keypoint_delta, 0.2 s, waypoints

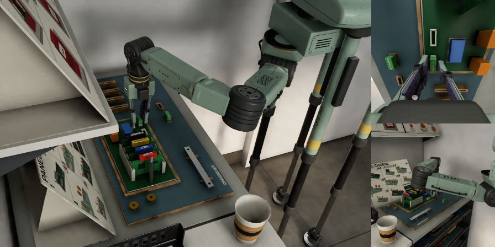R -83 879 1068, 0 100 0, -91 0 -41, 21. Base. Camera 932, 5 64 76, 100 -8 0

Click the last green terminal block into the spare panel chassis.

R500496499507499504494499498
